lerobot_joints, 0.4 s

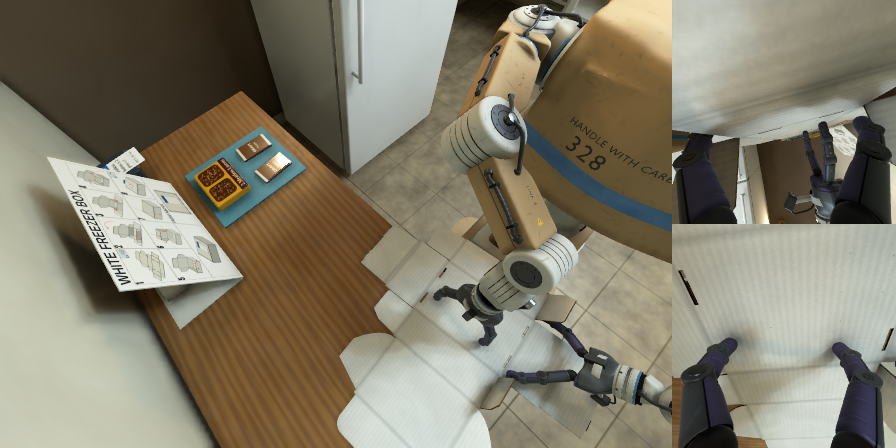R joints 99 -13 -115 67 -67 12 85, 418 -15 838, 9 -1 -100, 5 100 0, 113, tips 0 -64 147, 0 66 147. L joints 77 54 -115 112 -12 4 -47, 353 123 824, 16 -78 -61, 98 3 21, 126, tips 0 86 139, 0 -86 139. Torso joints 470. Base. Camera 667 -76 1574, -25 -38 -89, -73 67 -8
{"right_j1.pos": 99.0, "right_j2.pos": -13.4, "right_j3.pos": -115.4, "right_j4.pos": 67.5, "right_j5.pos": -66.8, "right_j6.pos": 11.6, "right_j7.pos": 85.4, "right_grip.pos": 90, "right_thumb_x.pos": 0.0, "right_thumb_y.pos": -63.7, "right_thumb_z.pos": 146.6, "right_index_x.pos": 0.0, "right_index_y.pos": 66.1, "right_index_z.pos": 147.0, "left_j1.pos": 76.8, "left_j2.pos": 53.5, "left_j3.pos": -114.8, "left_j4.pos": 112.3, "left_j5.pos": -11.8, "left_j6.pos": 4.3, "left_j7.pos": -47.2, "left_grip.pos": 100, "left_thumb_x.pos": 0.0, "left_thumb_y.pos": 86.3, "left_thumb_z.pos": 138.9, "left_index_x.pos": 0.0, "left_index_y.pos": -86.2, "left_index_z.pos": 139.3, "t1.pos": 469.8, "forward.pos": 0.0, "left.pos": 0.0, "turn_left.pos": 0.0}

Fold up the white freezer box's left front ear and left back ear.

{"right_j1.pos": 98.5, "right_j2.pos": -13.1, "right_j3.pos": -115.7, "right_j4.pos": 67.5, "right_j5.pos": -66.4, "right_j6.pos": 11.2, "right_j7.pos": 85.3, "right_grip.pos": 64, "right_thumb_x.pos": 0.0, "right_thumb_y.pos": -53.4, "right_thumb_z.pos": 148.3, "right_index_x.pos": 0.0, "right_index_y.pos": 46.6, "right_index_z.pos": 149.1, "left_j1.pos": 77.3, "left_j2.pos": 53.4, "left_j3.pos": -116.6, "left_j4.pos": 114.2, "left_j5.pos": -8.8, "left_j6.pos": 0.8, "left_j7.pos": -45.3, "left_grip.pos": 100, "left_thumb_x.pos": 0.0, "left_thumb_y.pos": 87.0, "left_thumb_z.pos": 138.5, "left_index_x.pos": 0.0, "left_index_y.pos": -87.0, "left_index_z.pos": 138.7, "t1.pos": 466.8, "forward.pos": 0.0, "left.pos": 0.0, "turn_left.pos": 0.0}
